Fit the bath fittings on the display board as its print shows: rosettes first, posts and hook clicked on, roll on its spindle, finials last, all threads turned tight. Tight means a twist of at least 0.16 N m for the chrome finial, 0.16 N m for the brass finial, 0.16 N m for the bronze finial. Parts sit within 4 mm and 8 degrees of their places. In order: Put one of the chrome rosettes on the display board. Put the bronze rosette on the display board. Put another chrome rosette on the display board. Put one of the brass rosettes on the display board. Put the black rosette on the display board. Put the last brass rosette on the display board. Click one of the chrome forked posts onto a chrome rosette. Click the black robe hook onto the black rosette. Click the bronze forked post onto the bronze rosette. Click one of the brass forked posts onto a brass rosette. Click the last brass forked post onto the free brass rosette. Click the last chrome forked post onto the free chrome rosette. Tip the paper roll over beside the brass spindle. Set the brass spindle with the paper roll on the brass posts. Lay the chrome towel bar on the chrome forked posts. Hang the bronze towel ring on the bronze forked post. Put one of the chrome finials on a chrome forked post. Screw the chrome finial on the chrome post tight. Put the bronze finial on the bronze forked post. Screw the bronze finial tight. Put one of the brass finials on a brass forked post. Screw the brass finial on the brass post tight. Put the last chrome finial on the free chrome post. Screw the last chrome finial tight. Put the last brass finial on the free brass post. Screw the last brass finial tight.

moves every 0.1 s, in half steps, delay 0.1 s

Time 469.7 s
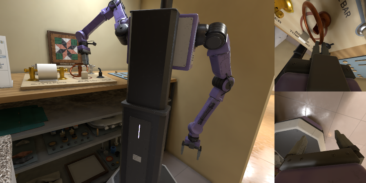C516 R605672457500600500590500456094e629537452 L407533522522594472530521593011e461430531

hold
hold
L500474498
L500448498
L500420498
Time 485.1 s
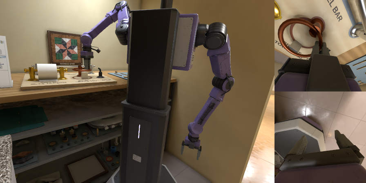C516 R605672457500600500590500456094e629537452 L409542522499600500529501596013e471432536

L500502500
hold
hold
hold
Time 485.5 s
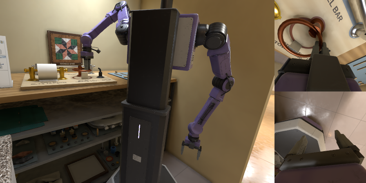C516 R605672457500600500590500456094e629537452 L409543522499600500529501596013e471432536

hold
hold
L500500498500500500516
L500502498
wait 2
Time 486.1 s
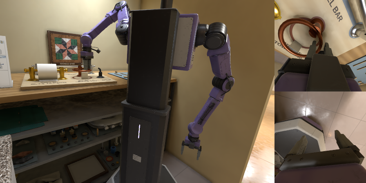C516 R605672457500600500590500456094e629537452 L409543522499600500529501596029e470432536

hold
L502484502
L505456505
L519436523500504500500
L538432546500512500521
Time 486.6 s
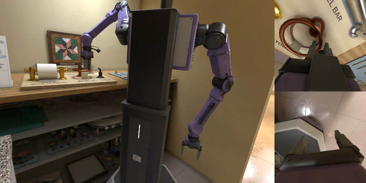C516 R605672457500600500590500456094e629537452 L409539523499600500529501596029e474430535

L560448573500520498500e595486488
L575472596500526498500
L585490609500528498500
L588500614500530500500
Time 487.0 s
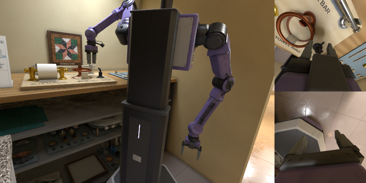C516 R605672457500600500590500456094e629537452 L417531532499600500537500593050e486428534

L595502613500532500500e581508488
L597502611500532500500e577512487
L606500604500532498500e573512484
L611502597500534498500e570510478
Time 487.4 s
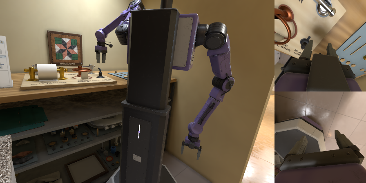C516 R605672457500600500590500456094e629537452 L431531550499600500552501586050e499430532

L621502584500534498500e571508470
L629502571500534498500e566502461
L635502556500534498500e550486449
L641502543500536498500e529468440
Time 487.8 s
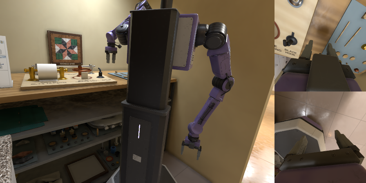C516 R605672457500600500590500456094e629537452 L452531565499600499568501573050e513431526

L643502529502536498500e512456433
L645500519502534498500e502452434
L646500509502534498500e493454436
L648500499500532498500e488458442
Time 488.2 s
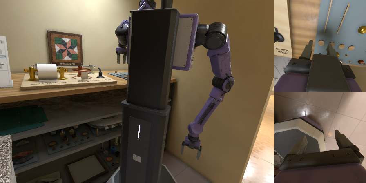C516 R605672457500600500590500456094e629537452 L471531570499600500579501561050e515426518

L649500493500532498500e483464447
L647500487500532498500e480468455
L648500483500532498500e477474464
L649500479500532498500e477478474
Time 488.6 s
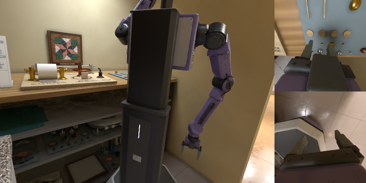C516 R605672457500600500590500456094e629537452 L495531569499600500589501546050e514420509

L649500479500530498500e478484487
L649500479500530498500e480490499
L642508480501530496500e486498512
L634522483501530496500e496510526
